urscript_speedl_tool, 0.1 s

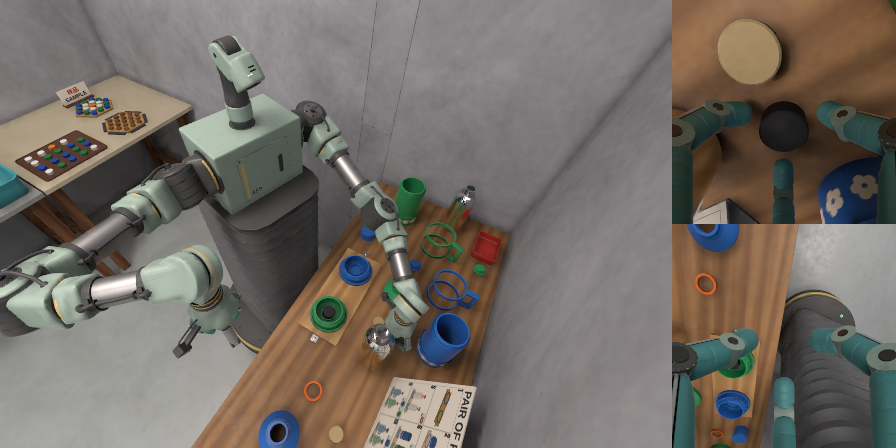R -214 681 249, 0 100 0, -64 0 77, 46, tips 0 -31 146, 27 16 146, -26 15 147. L 234 1001 350, 0 100 0, 54 0 84, 57, tips 0 37 146, 31 -18 146, -31 -19 146. Base. Camera 1025, 3 78 63, 100 -4 0

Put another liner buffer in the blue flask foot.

speedl(in_tool([0.000, 0.000, 0.000, 0.00, 0.00, 0.00]), a=5) # right
rq_move(172) # right
set_thumb([0.000, 0.000, 0.000]) # right
set_index([0.000, 0.000, 0.000]) # right
set_middle([0.000, 0.000, 0.000]) # right
speedl(in_tool([0.007, -0.003, 0.004, 0.00, 0.00, 0.00]), a=5) # left
rq_move(151) # left
set_thumb([0.000, 0.000, 0.000]) # left
set_index([0.000, 0.000, 0.000]) # left
set_middle([0.000, 0.000, 0.000]) # left
set_base([0.000, 0.000, 0.00])
